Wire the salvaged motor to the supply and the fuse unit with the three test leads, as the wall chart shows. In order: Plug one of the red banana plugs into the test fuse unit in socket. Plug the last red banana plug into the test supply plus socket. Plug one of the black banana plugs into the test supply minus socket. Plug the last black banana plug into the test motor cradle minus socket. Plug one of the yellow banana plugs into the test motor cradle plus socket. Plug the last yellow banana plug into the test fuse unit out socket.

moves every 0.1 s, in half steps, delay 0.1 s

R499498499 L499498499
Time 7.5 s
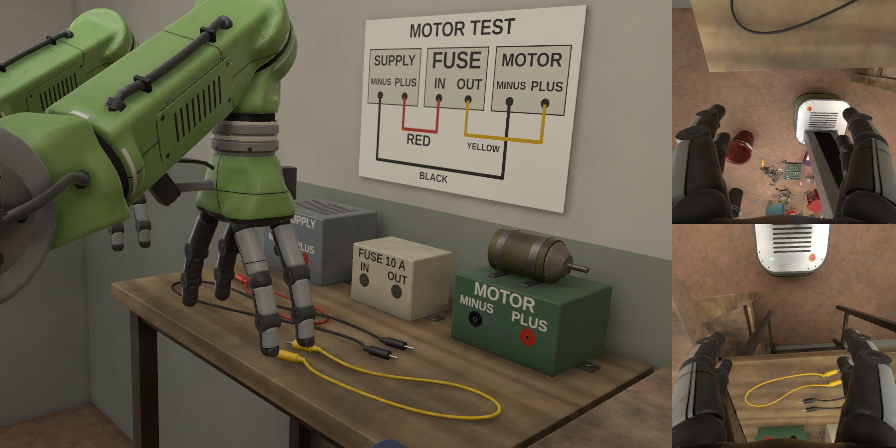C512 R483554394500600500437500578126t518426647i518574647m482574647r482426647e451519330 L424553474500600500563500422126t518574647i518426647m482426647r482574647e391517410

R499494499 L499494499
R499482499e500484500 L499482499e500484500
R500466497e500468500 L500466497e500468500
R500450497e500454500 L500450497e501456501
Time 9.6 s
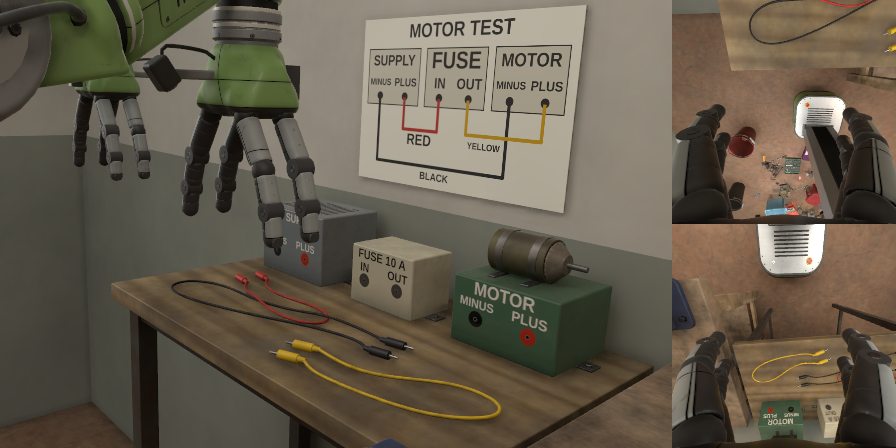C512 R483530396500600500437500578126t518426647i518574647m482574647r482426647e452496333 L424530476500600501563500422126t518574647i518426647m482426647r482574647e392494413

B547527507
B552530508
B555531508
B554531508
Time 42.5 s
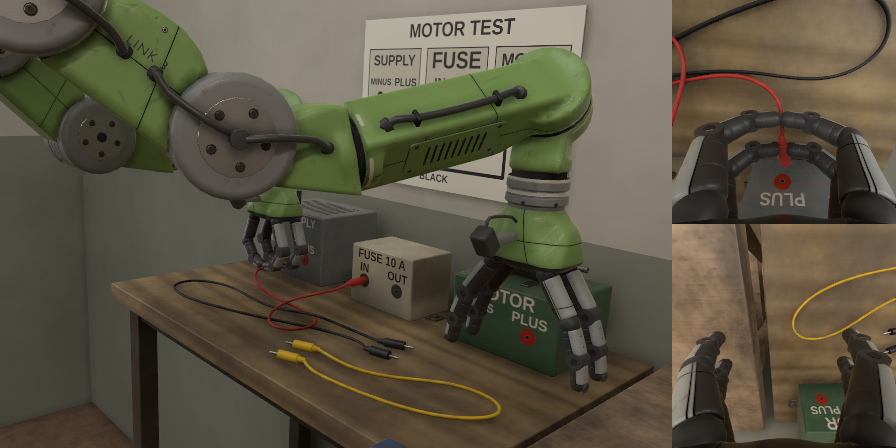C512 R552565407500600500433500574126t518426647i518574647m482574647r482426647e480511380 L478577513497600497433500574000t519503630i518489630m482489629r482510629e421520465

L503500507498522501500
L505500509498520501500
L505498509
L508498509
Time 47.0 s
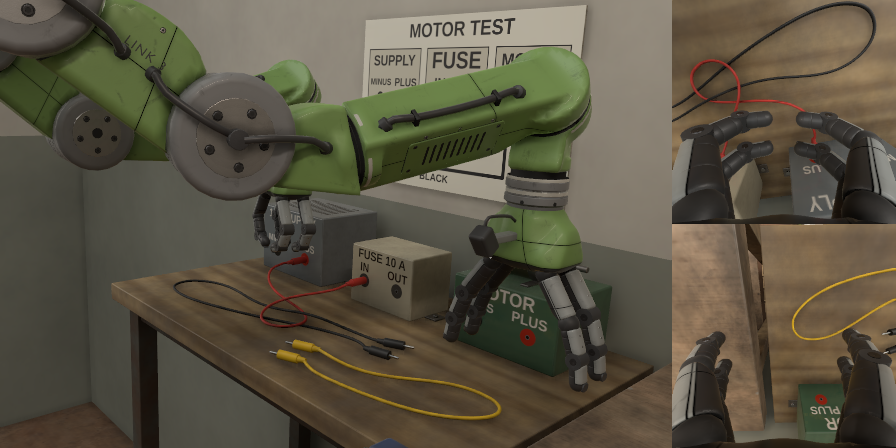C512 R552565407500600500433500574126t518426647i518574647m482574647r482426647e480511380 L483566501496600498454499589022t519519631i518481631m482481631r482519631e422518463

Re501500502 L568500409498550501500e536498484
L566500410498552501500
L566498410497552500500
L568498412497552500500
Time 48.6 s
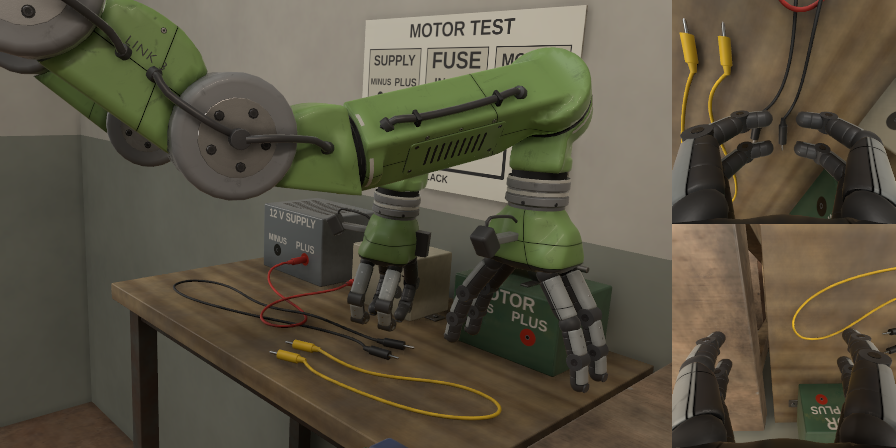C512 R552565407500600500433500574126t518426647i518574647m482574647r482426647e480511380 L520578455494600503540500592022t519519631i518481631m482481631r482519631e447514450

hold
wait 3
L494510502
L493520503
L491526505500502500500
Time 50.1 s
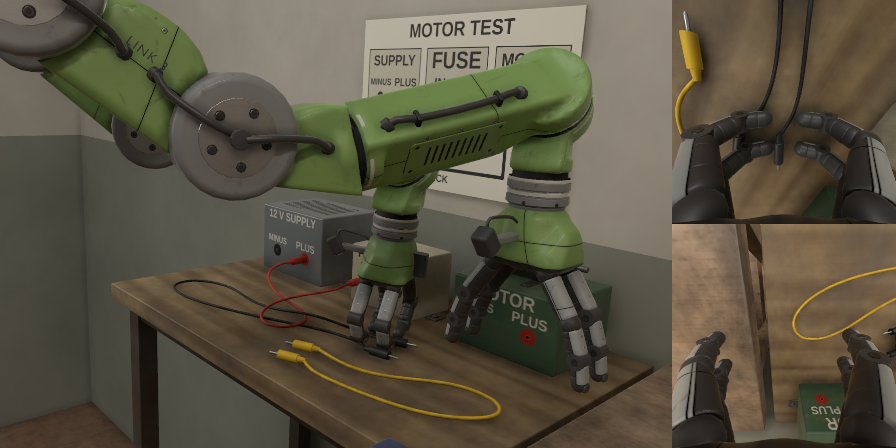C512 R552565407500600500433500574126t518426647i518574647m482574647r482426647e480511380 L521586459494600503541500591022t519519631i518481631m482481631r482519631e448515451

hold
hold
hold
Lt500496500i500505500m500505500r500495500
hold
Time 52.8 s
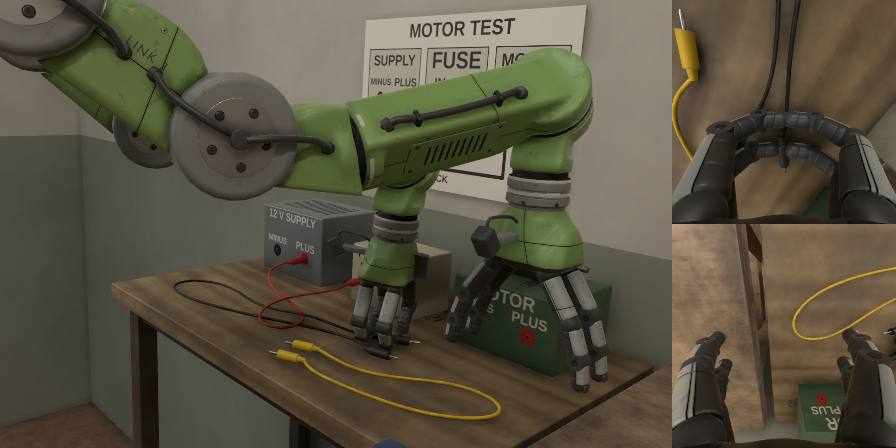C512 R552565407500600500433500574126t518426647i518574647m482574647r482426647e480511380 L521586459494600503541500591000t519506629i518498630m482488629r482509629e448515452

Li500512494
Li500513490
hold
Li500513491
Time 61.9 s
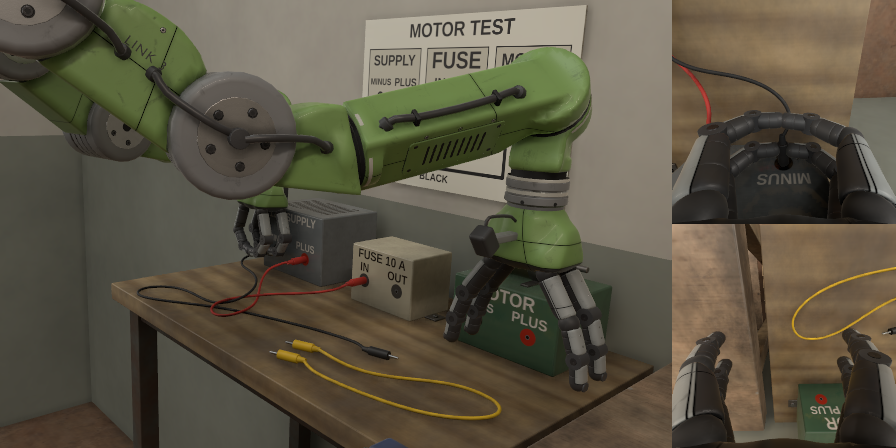C512 R552565407500600500433500574126t518426647i518574647m482574647r482426647e480511380 L470577533496600496438500579000t518503628i518493628m482489629r482509629e423517476

R483500514500512500500t500512500i500489500m500489500r500511500 Lt500503500i500498500m500499500r500501500
R477500519500516500500t500510500i500489500m500489500r500511500 L497498497t500504500i500497501
R472500525500524500500t500506500i500489500m500489500r500511500 Lt500503500i500497500m500499499r500501499
R467500529500530503500t500505500i500489500m500489500r500511500 L497498497t500503500i500497500m500498500r500501500
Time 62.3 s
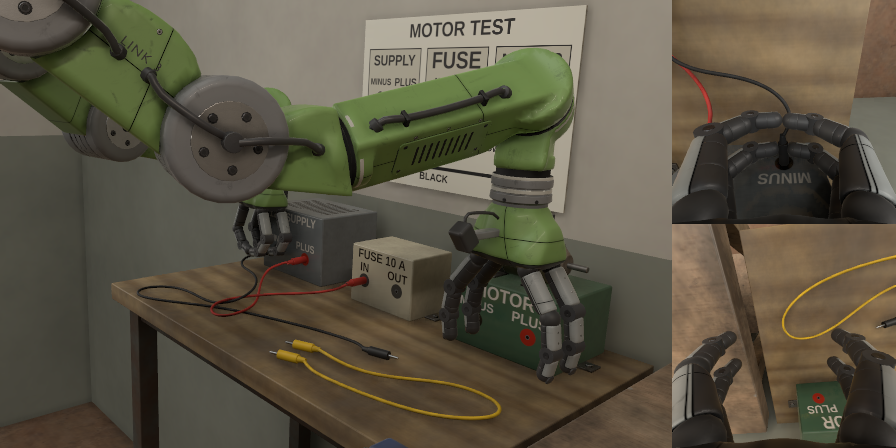C512 R549565410500600500441500581103t518440647i518560647m482560647r482440647e479512380 L470577533496600496438500579000t518506629i518490629m482487630r482512630e423517476

R465500530500534503500t500505500i500489500m500489500r500511500 L492490493t500511501i500492501m500491500r500508500
R467500532500536503500t500506500i500489499m500489499r500511499 L486480486t500516502i500487502m500485501r500516501
R468500531501536502500t500507500i500489495m500489495r500511495 L473466476502498499500t500520502i500482502m500482503r500519501
R470500530501536502500t500508500i500489490m500489490r500511490 L461454465t501517503i500483503m500484507r500516504
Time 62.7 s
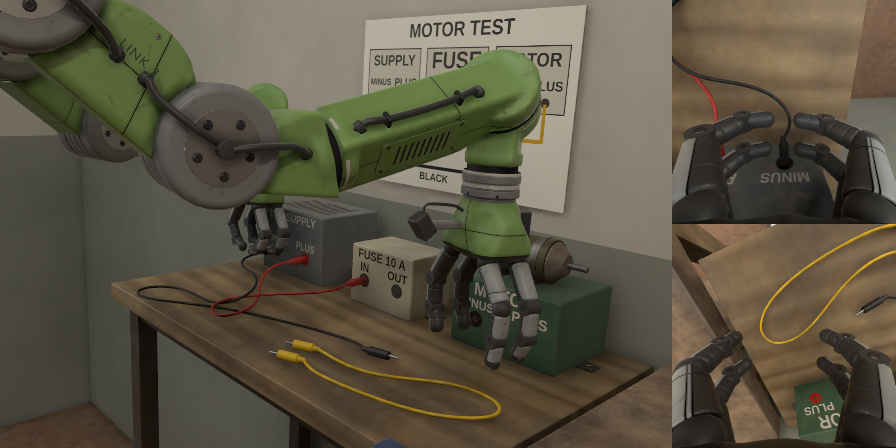C512 R542565417498600499463500593083t518447647i518546646m482546646r482454646e476513380 L468575531496600497438500579023t518519630i518480630m482477630r482522630e422517474

R470500530501536502500t500509498i500487485m500487485r500513485 L448452452503494497500i500489501m500491504r500508502
R473500530500538503500t500509494i500489488m500489488r500511488 L440456445505490496500t500505501i500495501m500498500r500503501
R471500528500538503500t500509491i500490493m500490493r500510493 L444470450503492495500i500499500m500501497
R471500528501538502500t500509489i500490498m500490498r500510498 L456484461502496496500
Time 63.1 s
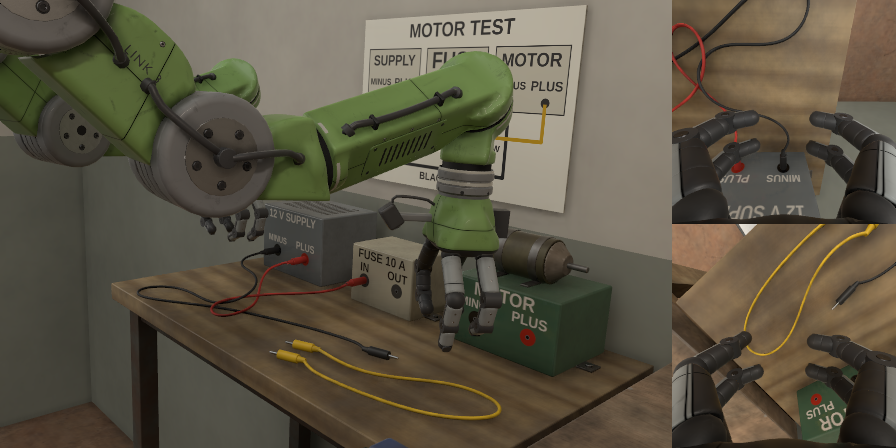C512 R536565424497600499489500599055t518459643i518530632m482530632r482470632e475515381 L457565522499600500434499576050t518533632i518467632m482466634r482533633e413518464

R474500531501538502500t500511489i500495500m500495500r500505500 L473496476500498500500
R477500532501538502500t500510493i500495500m500495500r500505500 L486500489498498501500
R475500530501536502500t500508496i500495500m500495500r500505500
R474500529501536502500t500508499
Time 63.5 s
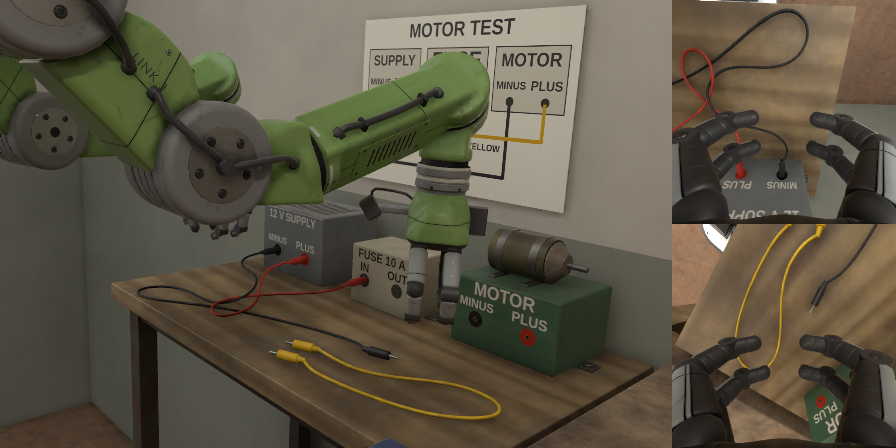C512 R531566430496600500516500599035t518471631i518523631m482523631r482477631e475517382 L453564517500600501433500574050t518533632i518467632m482467632r482533632e407518457

R473498530501538502500
R471500528503538503500t500504500
R474500529503536503500t500503500
R475500530501536502500t500499500
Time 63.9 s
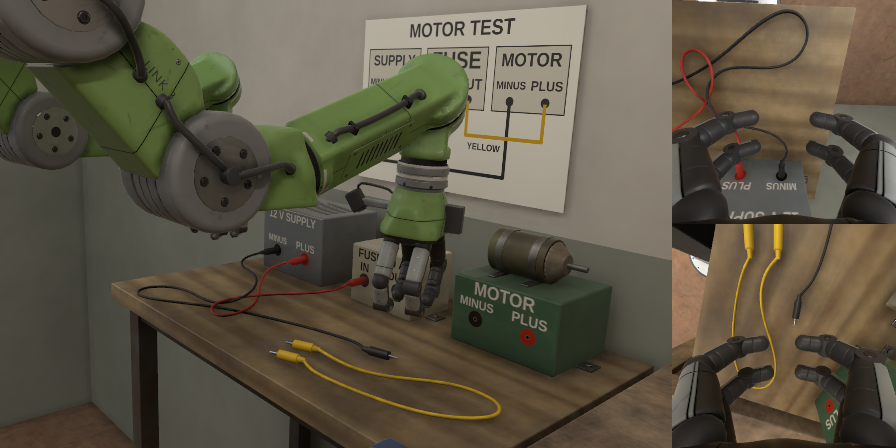C512 R525566436495600502542500591025t518478631i518519631m482519631r482481631e474519382 L453564517500600500433500574050t518533632i518467632m482467632r482533632e407518457

R474500531501536502500t500502499i500495498m500495498r500505498
R471500531501534502500t500502500i500500499m500500499r500500499
R471500531503530500500i500501500m500501500r500499500
R471500528503526500500
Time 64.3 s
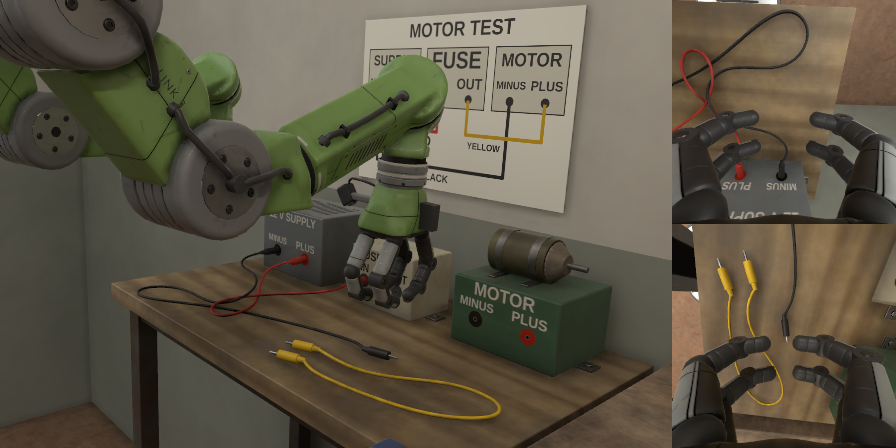C512 R520566443495600504563500577021t518480631i518517630m482517630r482483630e474520384 L453564517500600500433500574050t518533632i518467632m482467632r482533632e407518457

R476500524501518502500
R481498518501510502500
R488500510
R494500505
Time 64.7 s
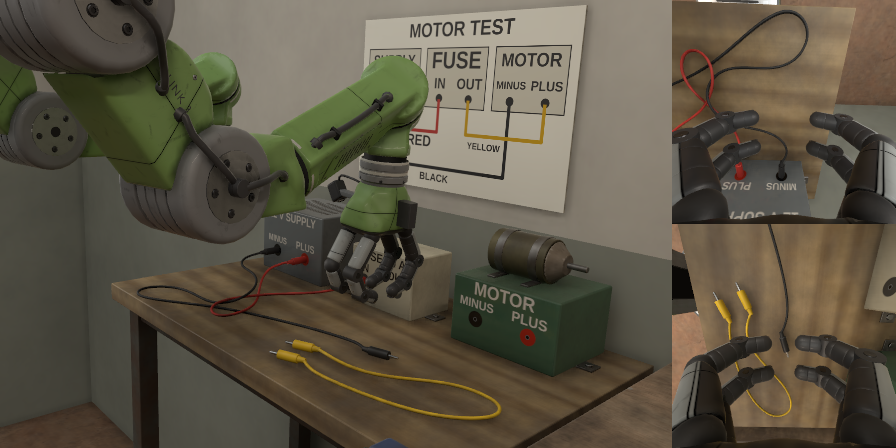C512 R515566448495600505572500569022t518481631i518519630m482519630r482481630e474522385 L452564517500600500433500574050t518533632i518467632m482467632r482533632e407518457

hold
R499498498
hold
hold
R499518498
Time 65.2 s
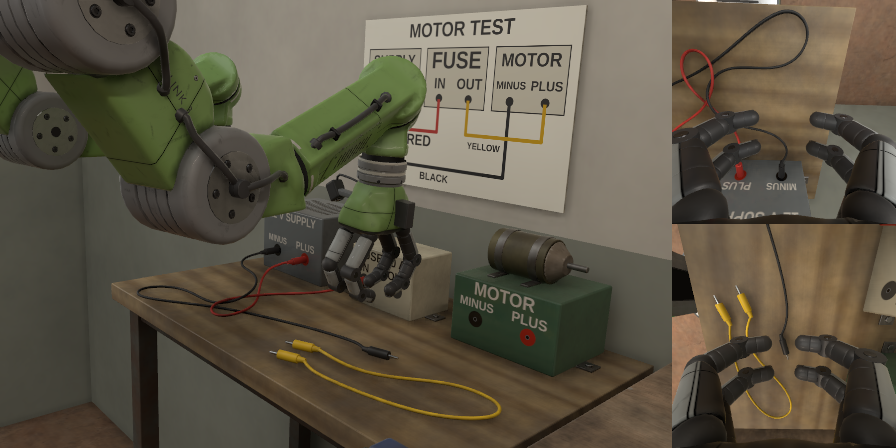C512 R515566449495600505572500570022t518481631i518519630m482519630r482481630e474522385 L453564517500600500433500574050t518533632i518467632m482467632r482533632e407518457

R499536498500502500500
R497544497
R497544497
R497544497
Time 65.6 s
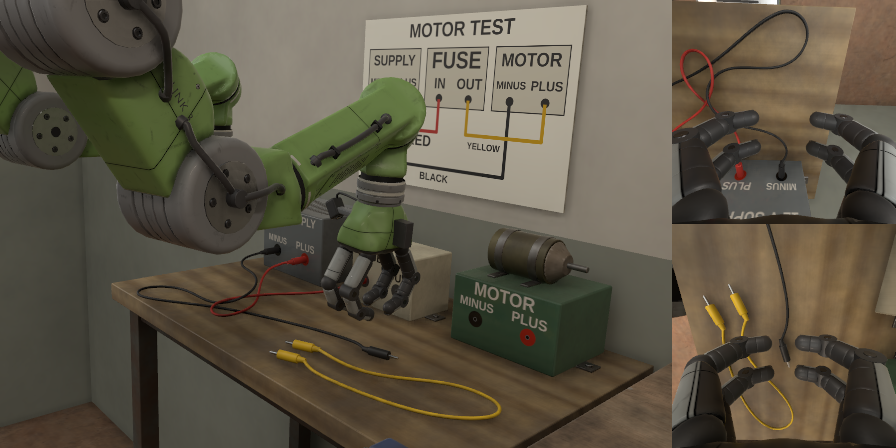C512 R515575449495600505572500569022t518481631i518519630m482519630r482481630e473524384 L453564517500600500433500574050t518533632i518467632m482467632r482533632e407518457

R497542497
R497536497
R499526498
R499518498
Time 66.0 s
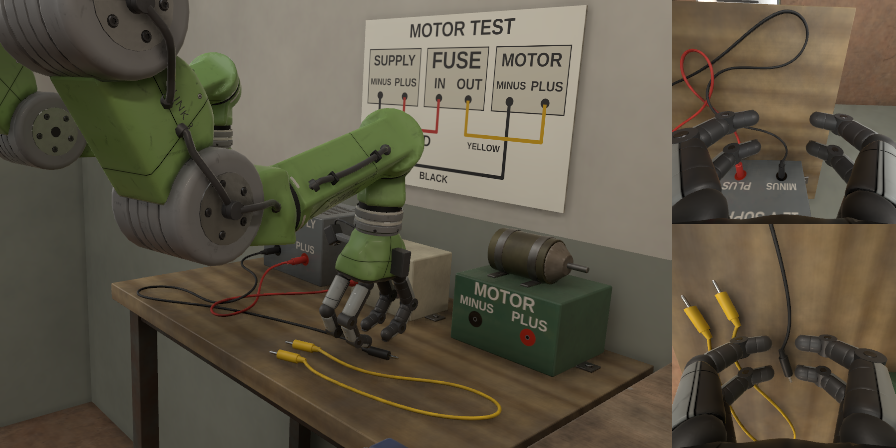C512 R515582449495600505573500569022t518481631i518519630m482519630r482481630e472526383 L453564517500600500433500574050t518533632i518467632m482467632r482533632e407518457

R499514498
R499510498
R499508498
R500506497
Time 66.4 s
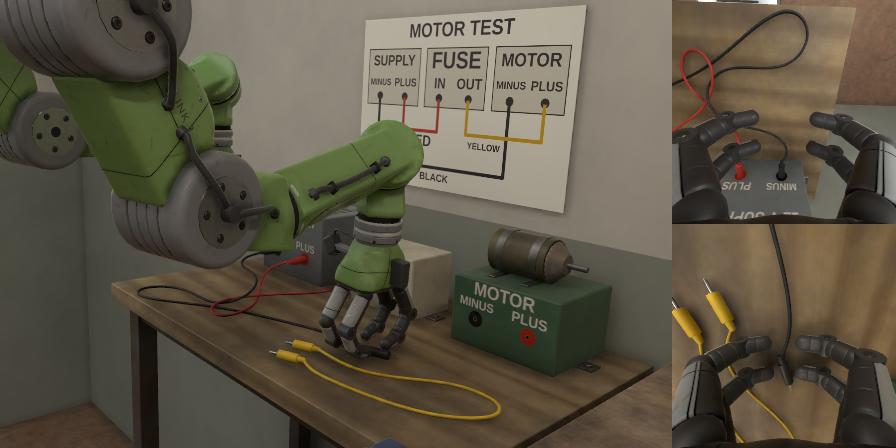C512 R515585449495600505572500569022t518481631i518519630m482519630r482481630e472527383 L453564517500600500433500574050t518533632i518467632m482467632r482533632e407518457

R500506497
R499504498
hold
hold
Rt500505500i500495501m500496501r500504501
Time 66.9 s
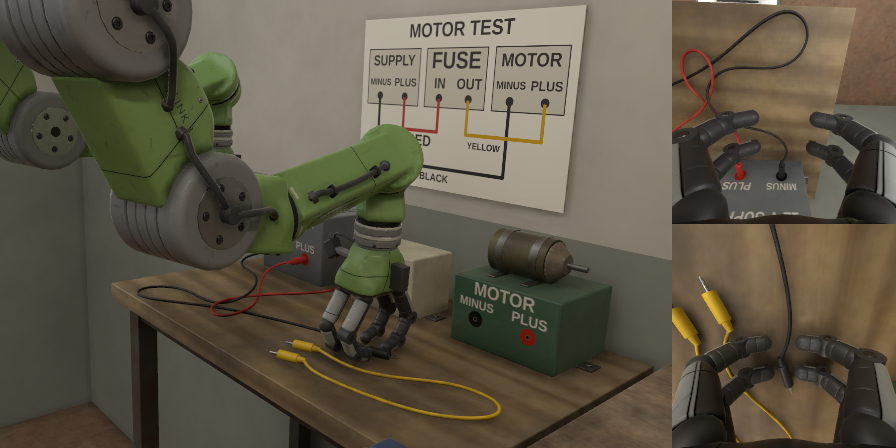C512 R515586448495600505572500569022t518481631i518519630m482519630r482481630e472527383 L452564517500600500433500574050t518533632i518467632m482467632r482533632e407518457

hold
Ri500495500m500496501r500504501
Rt500503499i500494499m500495500r500505500
Rt500503500i500494499m500495500r500505500
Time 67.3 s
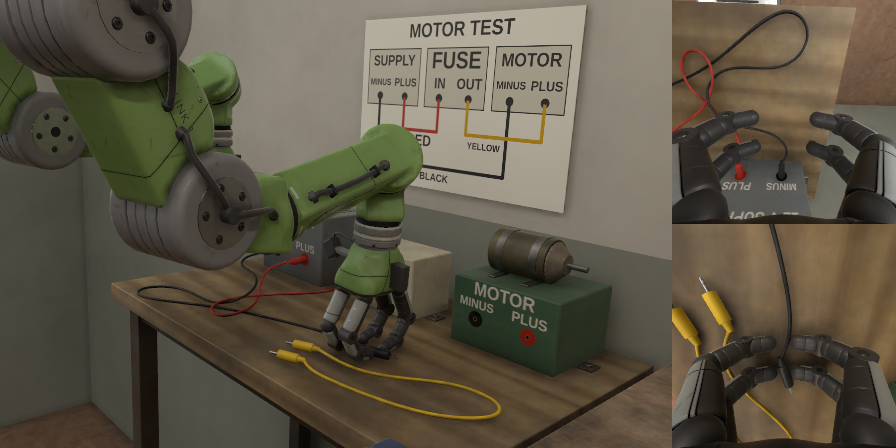C512 R515586449495600505572500569012t518486631i518514631m482515630r482485630e472527383 L452564517500600500433500574050t518533632i518467632m482467632r482533632e407518457

Rt500503500i500495500m500495500r500505500
Rt500503500i500495500m500501500r500499500
Rt500504500i500495500m500501500r500499500
Rt500504500i500494500
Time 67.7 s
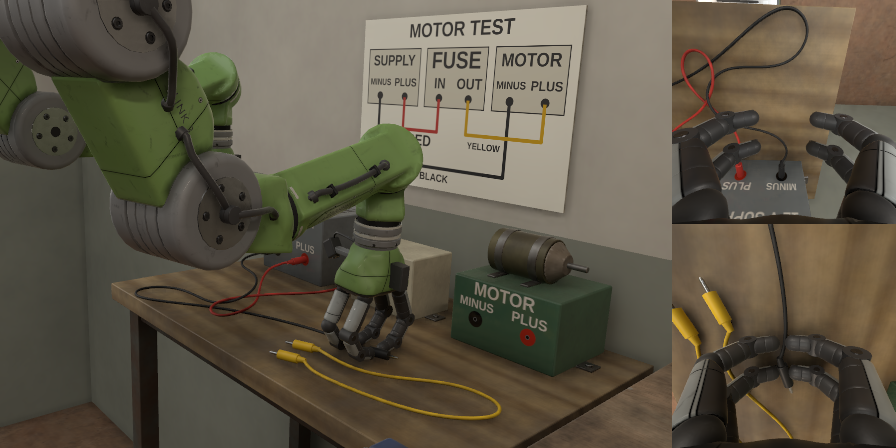C512 R515586449495600505572500569002t518490631i518508631m482513630r482487630e472527383 L452564517500600500433500574050t518533632i518467632m482467632r482533632e407518457

Rt500504500i500494499
Rt500504500i500494499
Rt500505499i500496498
Rt500504497i500493495m500495498r500505498
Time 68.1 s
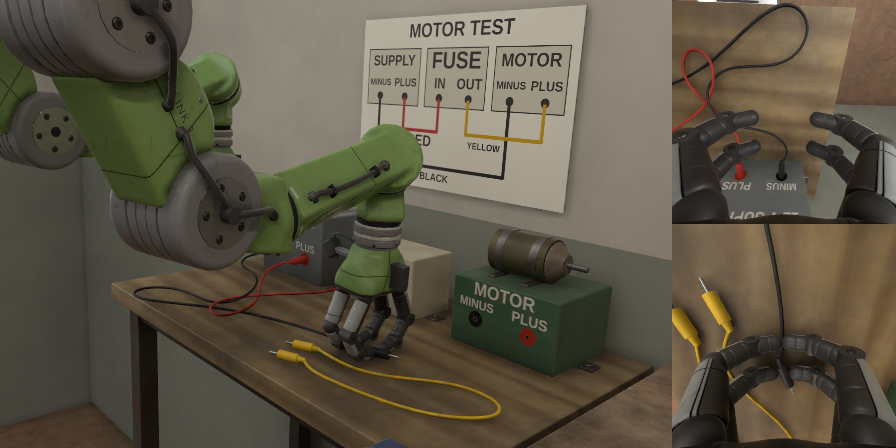C512 R515586449495600505572500569000t518492632i518506633m482513630r482486630e472527383 L452564517500600500433500574050t518533632i518467632m482467632r482533632e407518457

Rt500511491i500482487m500484491r500516491
Rt500517486i500473477m500475483r500525483
Rt500519484i500471474m500474481r500526481
hold
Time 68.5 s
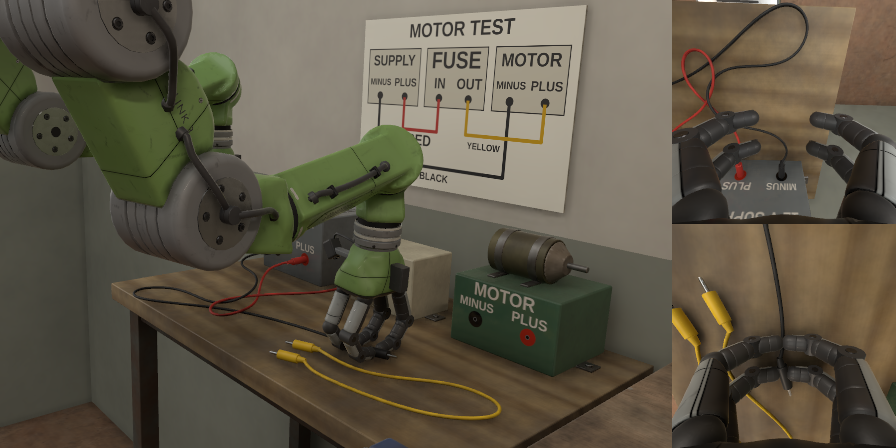C512 R515586449495600505572500569000t518493631i518506632m482510629r482488629e472527383 L453564517500600500433500574050t518533632i518467632m482467632r482533632e407518457

Ri500471475m500476483
Rt500519484
hold
hold
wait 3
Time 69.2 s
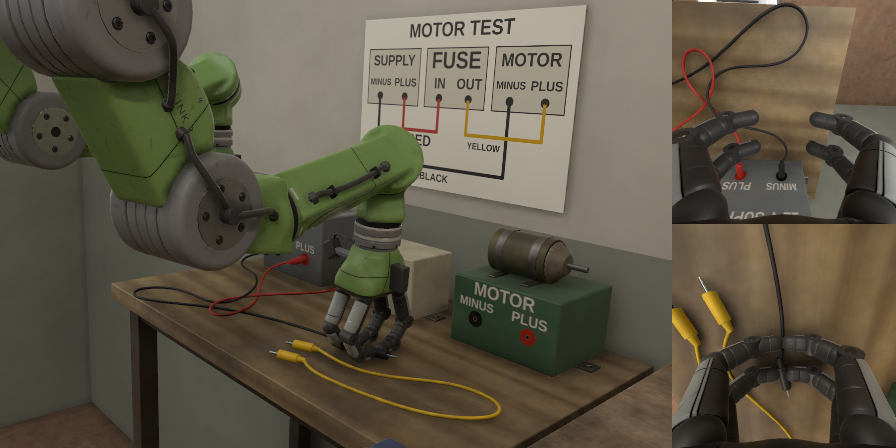C512 R515586449495600505572500569000t518493631i518506632m482509628r482488629e472527383 L453564517500600500433500574050t518533632i518467632m482467632r482533632e407518457

hold
Ri500492501
Ri500487491
Ri500487491
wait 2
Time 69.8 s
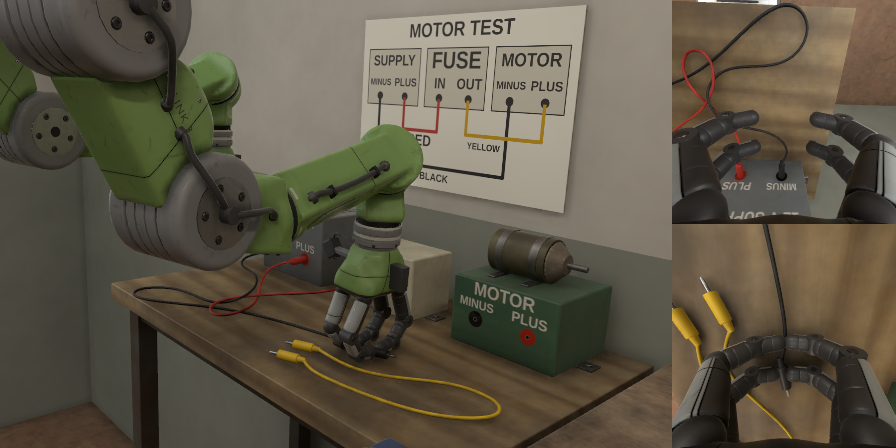C512 R515586448495600505572500569000t518495631i518509632m482509628r482488629e472527383 L452564517500600500433500574050t518533632i518467632m482467632r482533632e407518457

hold
Ri500485492
Ri500485491
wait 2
R502488499
R503476497500498500500
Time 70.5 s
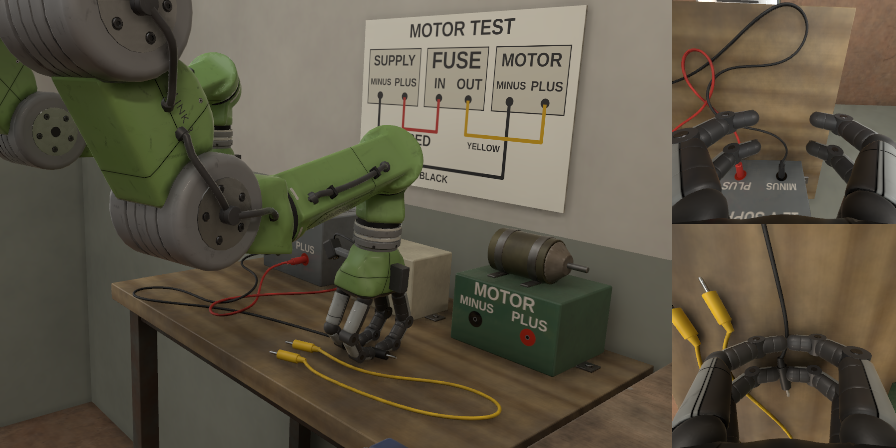C512 R515586448495600505572500569000t518497630i518510631m482509628r482488629e472527383 L453564517500600500433500574050t518533632i518467632m482467632r482533632e407518457

R505464493500484500500
R505458491500468500500
R510454487499450498500
R515454483499436498500
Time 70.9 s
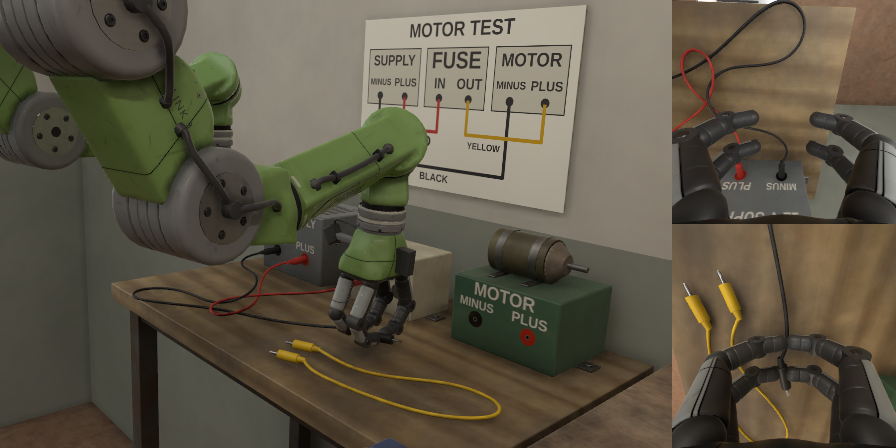C512 R516580448495600505564500577000t518497630i518510631m482509628r482488629e473525383 L453564517500600500433500574050t518533632i518467632m482467632r482533632e407518457

R522462477499426498500
R531470475499422498500
R538486474497422500500
R544496478497420500500
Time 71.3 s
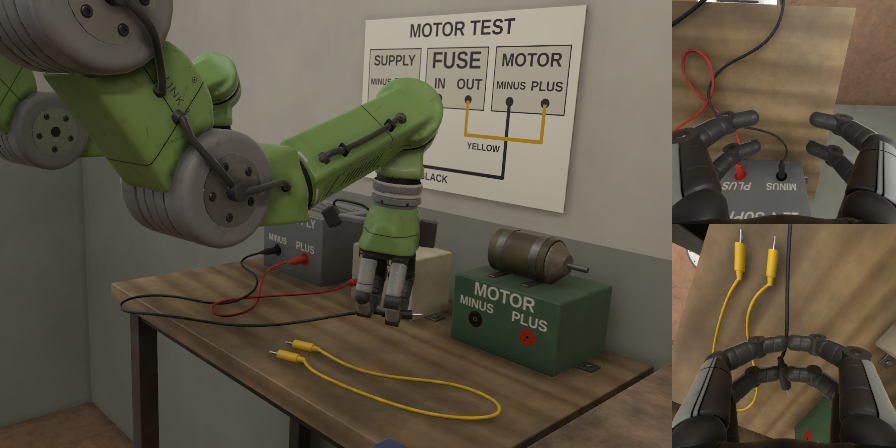C512 R520572443494600502520499598000t518497630i518510631m482509628r482488629e474522384 L452564517500600500433500574050t518533632i518467632m482467632r482533632e407518457

R546506486499420498500
R547512495502422499500
R545518505502430499500e528478521 Le500502500
R540518511500440497500
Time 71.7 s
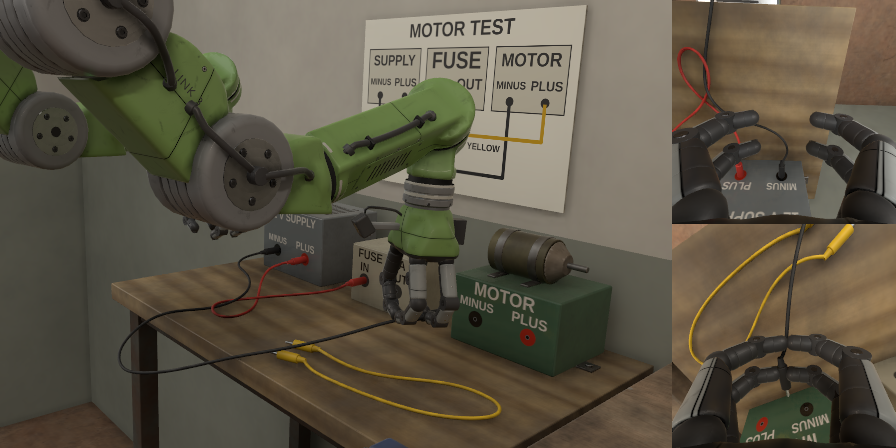C512 R530573441494600498464500593000t518497630i518510631m482509628r482488629e479519388 L453564517500600500433500574050t518533632i518467632m482467632r482533632e407518457

R533516515500456497500
R524516514500470497500
R516510510
R508504507500496500500
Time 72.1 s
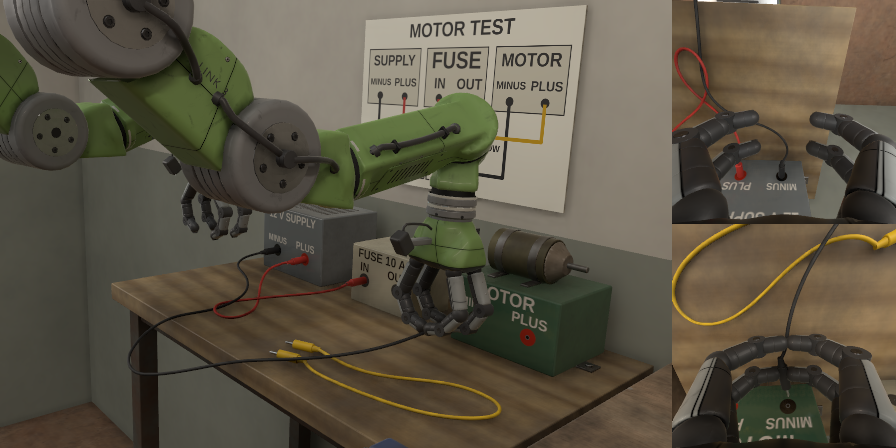C512 R537576443496600496435500576000t518497630i518510631m482509628r482488629e484516392 L453564517500600500433500574050t518533632i518467632m482467632r482533632e407518457

hold
R499500498
R497500497502500499500
L499498498
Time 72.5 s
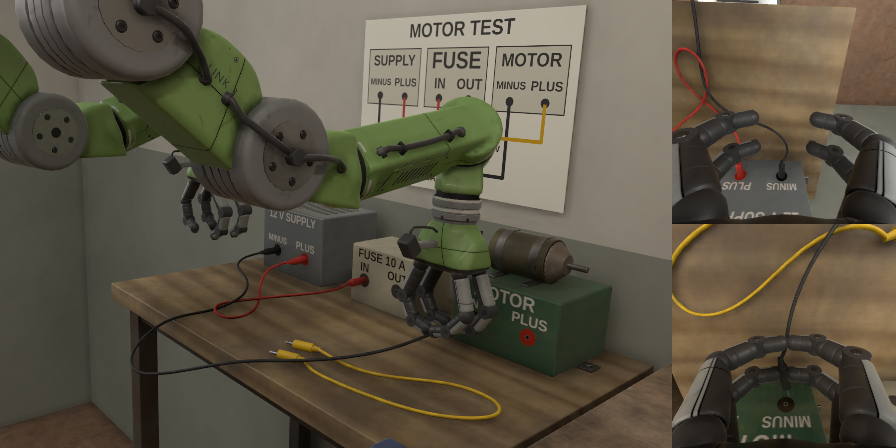C512 R539577445496600496433500575000t518497630i518510631m482509628r482488629e485516393 L453564517500600500433500574050t518533632i518467632m482467632r482533632e407518457

hold
hold
hold
R500500503497508503500
R502500509494518505500
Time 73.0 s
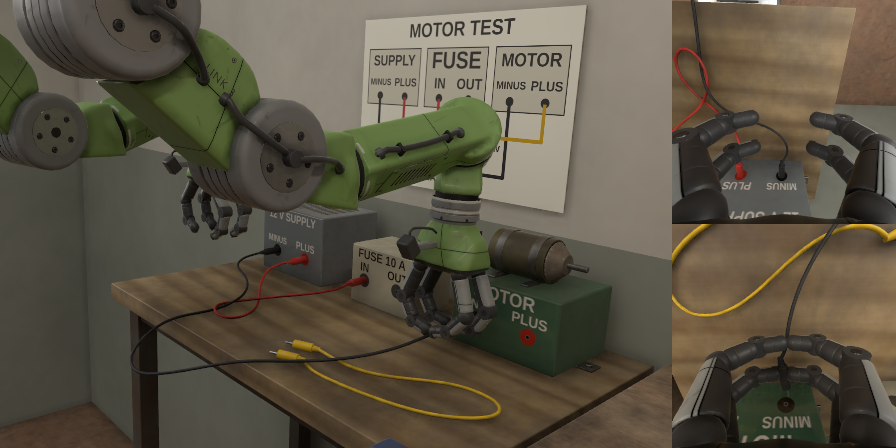C512 R539577444496600497433500575000t518497630i518510631m482509628r482488629e485516393 L453564517500600500433500574050t518533632i518467632m482467632r482533632e407518457

R503498510495522507500
R505498509495520507500
R508498509498512504500
R509498511
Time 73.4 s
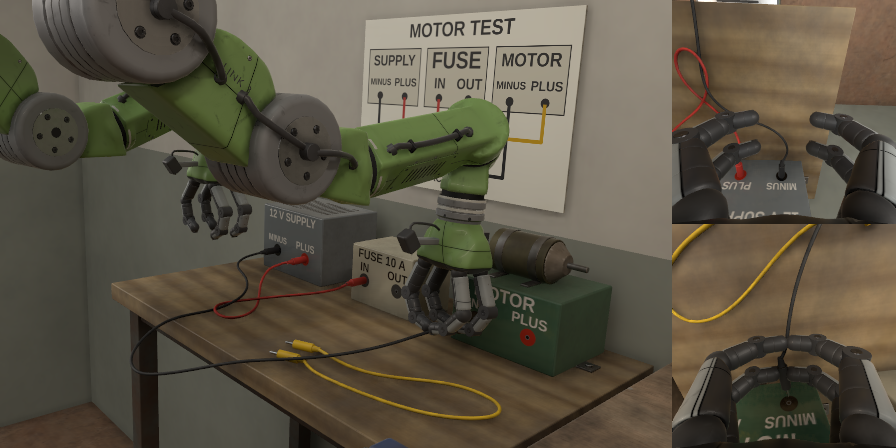C512 R539577446491599494444501583000t518497630i518510631m482509628r482488629e489515397 L453564517500600500433500574050t518533632i518467632m482467632r482533632e407518457

R509498508
R507500505
R507498505
R505498503
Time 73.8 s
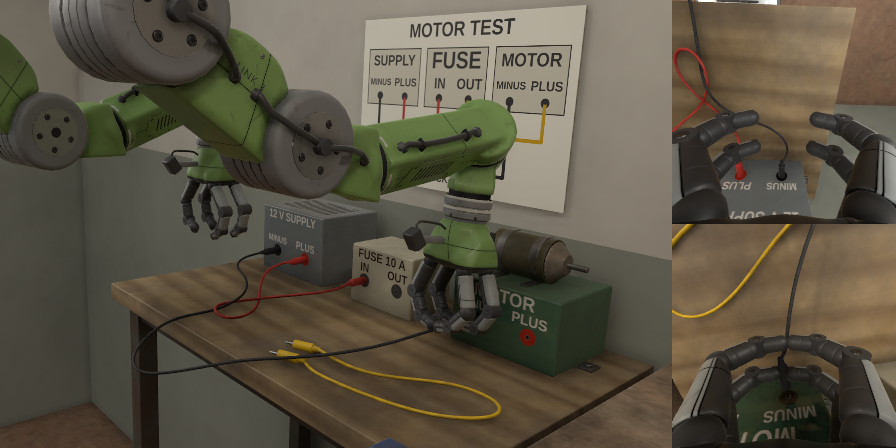C512 R541578448491599494445500584000t518497630i518510631m482509628r482488629e492514399 L453564517500600500433500574050t518533632i518467632m482467632r482533632e407518457

hold
R501498502
hold
R500498500
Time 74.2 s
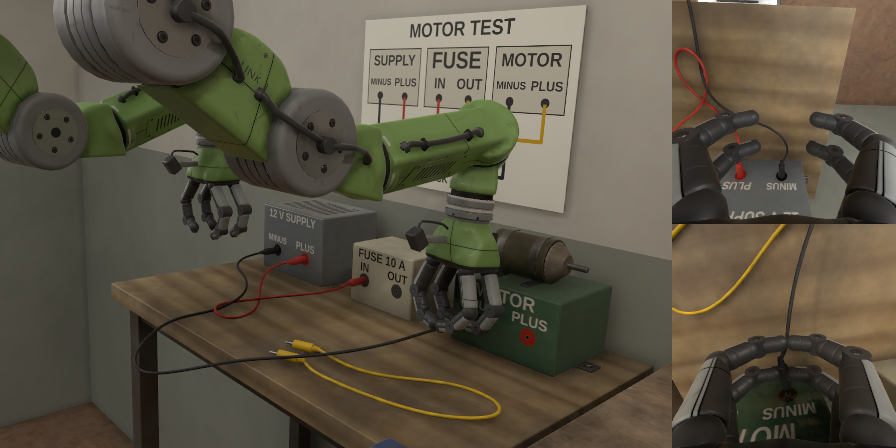C512 R542578449491599494445500584000t518497630i518510631m482509628r482488629e492514399 L452564517500600500433500574050t518533632i518467632m482467632r482533632e407518457

R500498500502498499500
R504498502503494497500
R508498504502490496500
R509498505503490495500
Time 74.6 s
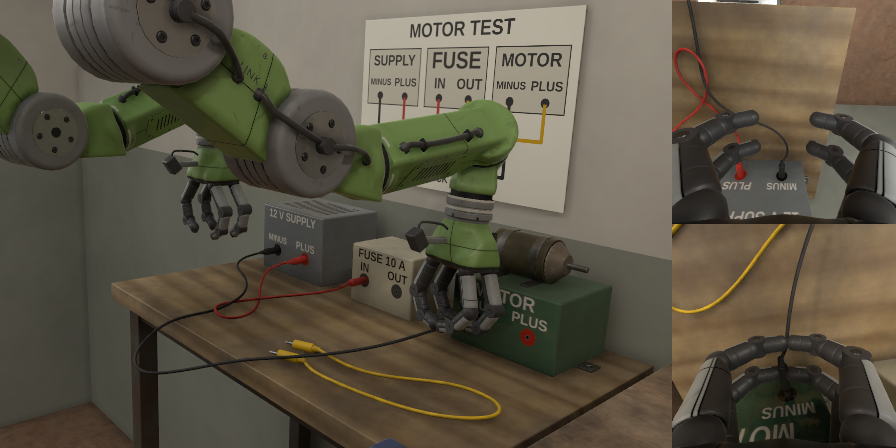C512 R542578449491599494444500583000t518497630i518510631m482509628r482488629e492514399 L453564517500600500433500574050t518533632i518467632m482467632r482533632e407518457

R510498510505488493500
R510498510
R514496511502494496500
R517496515
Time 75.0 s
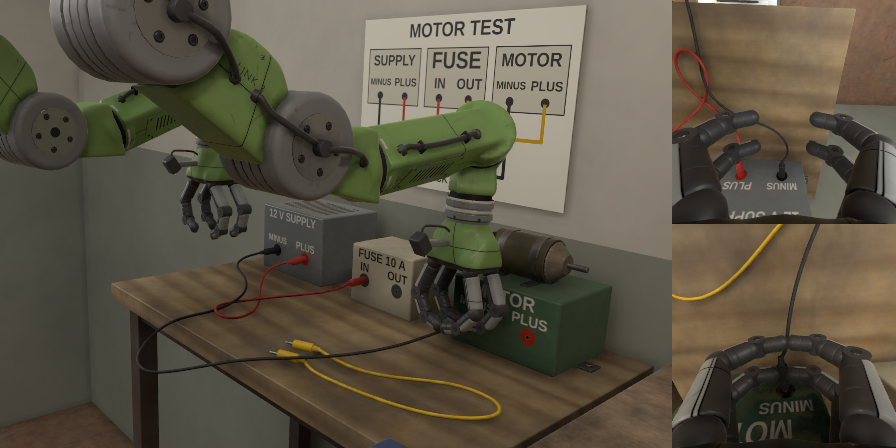C512 R543578450495600496439500579000t518497630i518510631m482509628r482488629e491514399 L452564517500600500433500574050t518533632i518467632m482467632r482533632e407518457

R518496516
hold
hold
hold
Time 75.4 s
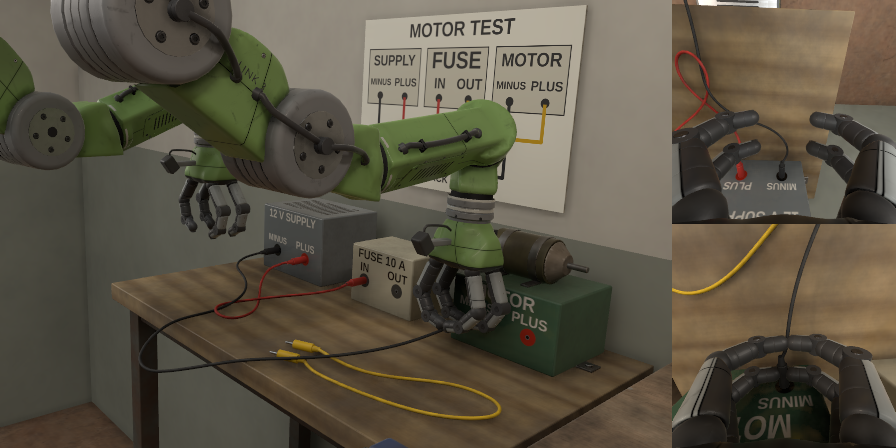C512 R544578451496600497438500579000t518497630i518510631m482509628r482488629e492514400 L452564517500600500433500574050t518533632i518467632m482467632r482533632e407518457

hold
R508496507
R505496503
R503498500
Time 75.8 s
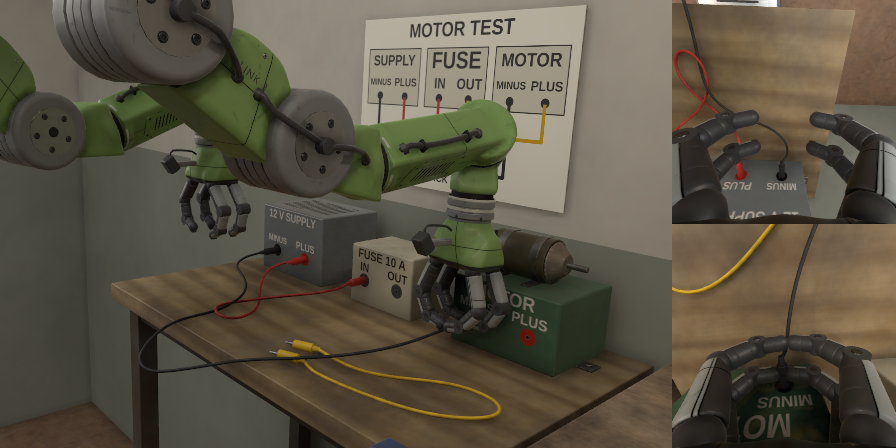C512 R544578451496600497438500579000t518497630i518510631m482509628r482488629e492514400 L452564517500600500433500574050t518533632i518467632m482467632r482533632e407518457

R500498500
hold
hold
hold
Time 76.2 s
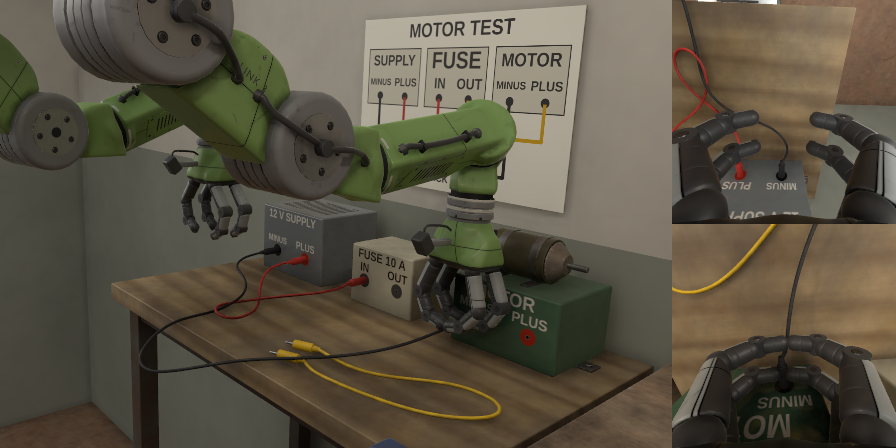C512 R544578451496600496438500579000t518497630i518510631m482509628r482488629e491514399 L453564517500600500433500574050t518533632i518467632m482467632r482533632e407518457

R500498500t500489500i500502499m500504503r500500502
R499498498t500481500i500509499m500512503r500493502
Rt500478500i500512499m500514503r500491502
Rt500489501i500511499m500512501r500491501
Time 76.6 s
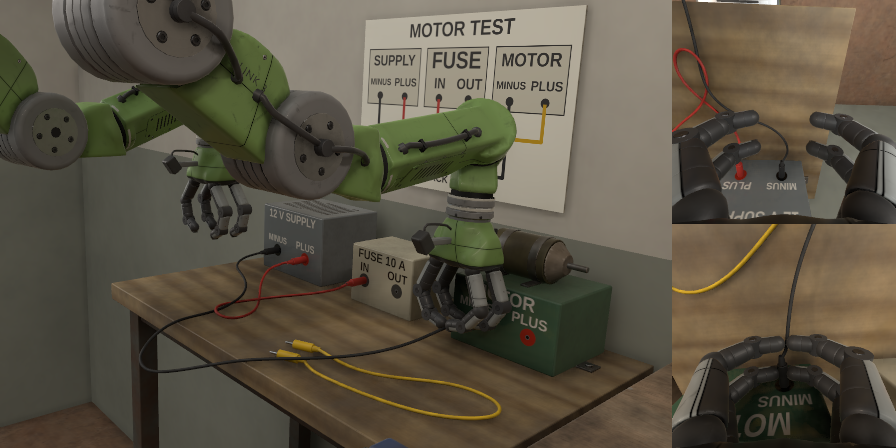C512 R544577451496600497438500578014t518484630i518515630m482515631r482485631e491514399 L453564517500600500433500574050t518533632i518467632m482467632r482533632e407518457

R497500497t500499500i500505500m500503500r500496500
R496496495t500504500i500500501m500498499r500500499
R491488492i500497501r500502499
R483480485500498500500
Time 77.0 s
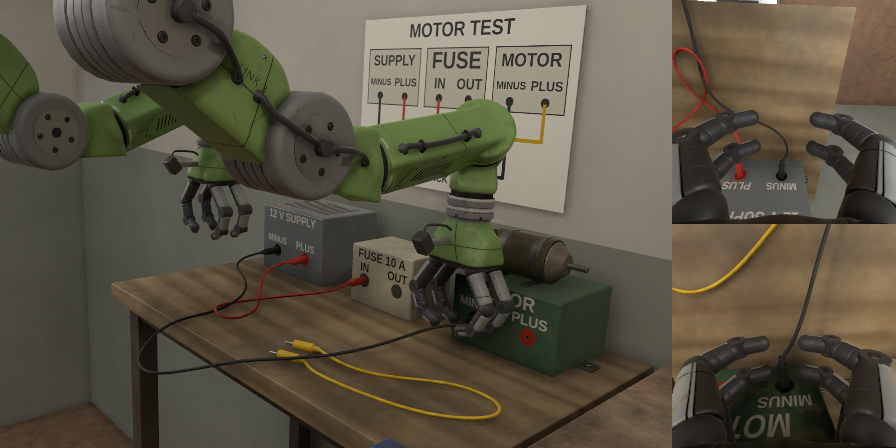C512 R544577450496600496438500578025t518480630i518521630m482521631r482479631e491514399 L453564517500600500433500574050t518533632i518467632m482467632r482533632e407518457

R474466477500492500500
R465458472500482500500r500501500
R453458471500460500500
R446466474498440501500
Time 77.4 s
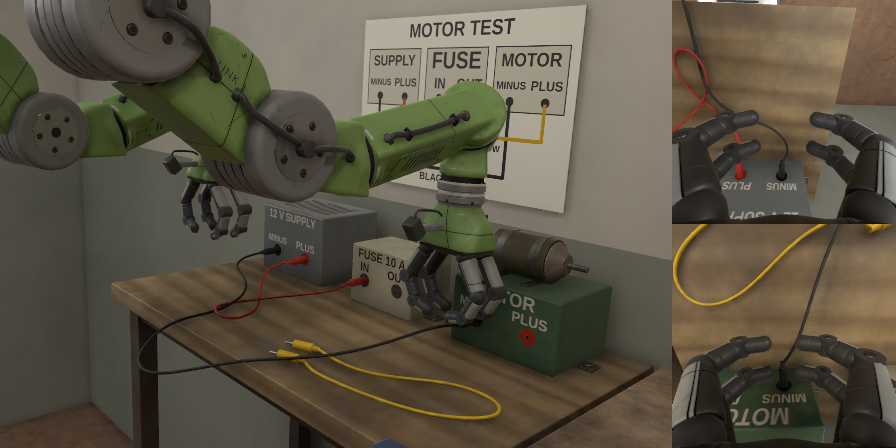C512 R538570446497600497431500572022t518481630i518519631m482519631r482481631e484514393 L453564517500600500433500574050t518533632i518467632m482467632r482533632e407518457

R442476480497428503500
R445484486498424501500
R445494493498422501500
R448498496498422501500
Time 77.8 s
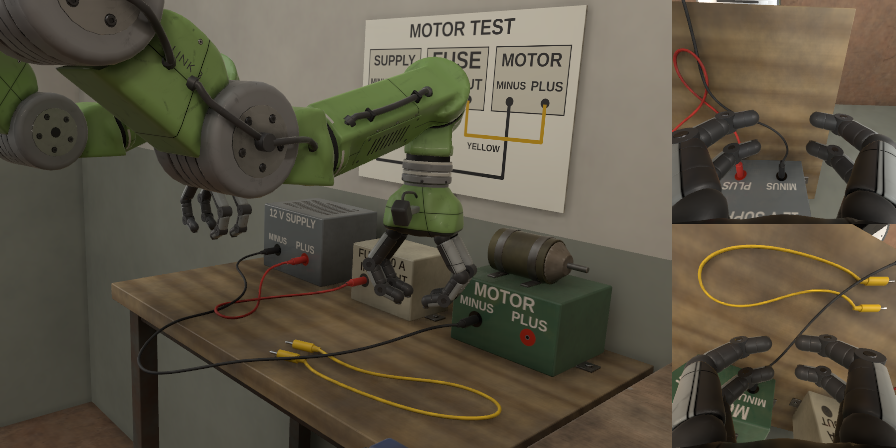C512 R528566442499600495406501535022t518481630i518519631m482519631r482481631e478512388 L452564517500600500433500574050t518533632i518467632m482467632r482533632e407518457

R448500499498422501500
R447500501498422501500
R446500503498422501500
R443500502498424501500
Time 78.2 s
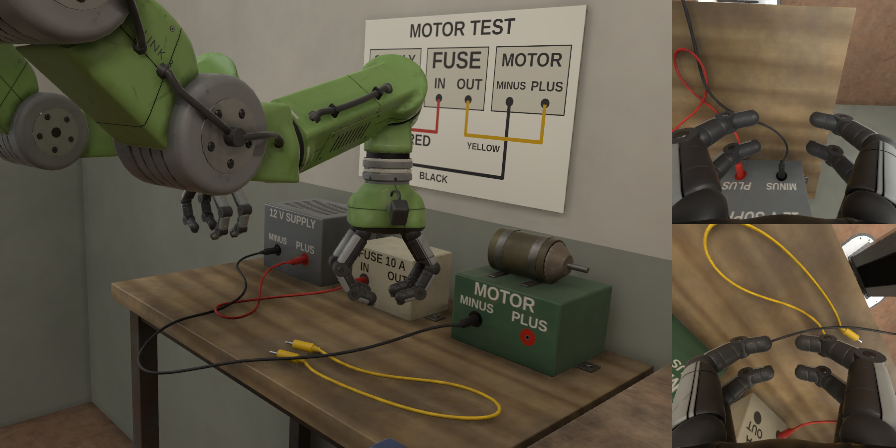C512 R516566442502600494404500472022t518481630i518519631m482519631r482481631e471511382 L453564517500600500433500574050t518533632i518467632m482467632r482533632e407518457

R443500502500432500500
R444500504500442500500
R450500505500456500500
R460500504501472502500
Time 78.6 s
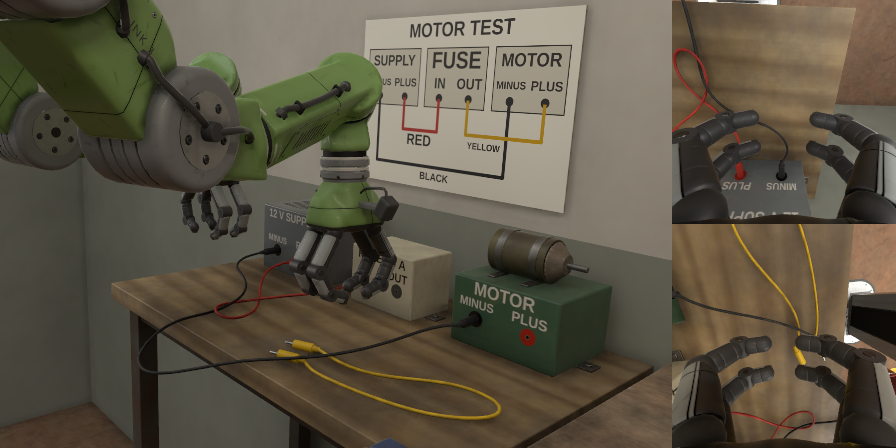C512 R506566443505600495424500435022t518481630i518519631m482519631r482481631e468510378 L452564517500600500433500574050t518533632i518467632m482467632r482533632e407518457

R472500500500486503500
R483500498
hold
hold
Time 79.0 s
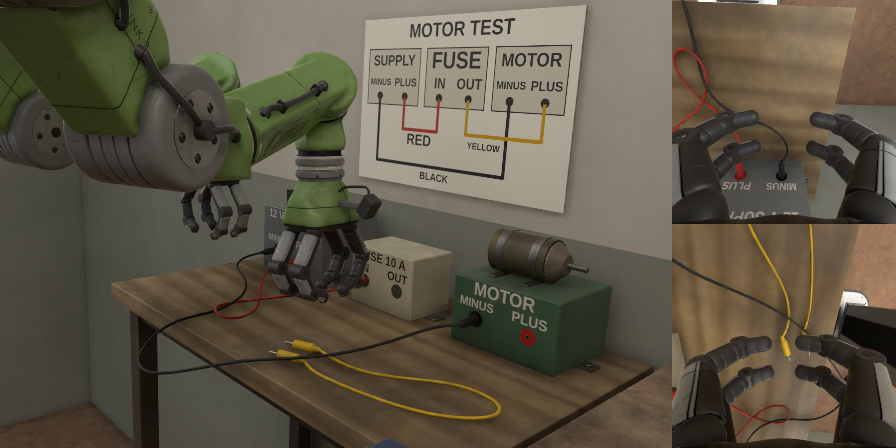C512 R500566444505600495434500425022t518481630i518519631m482519631r482481631e467510376 L453564517500600500433500574050t518533632i518467632m482467632r482533632e407518458

hold
R497518500
R496536501502500499500
R494546499
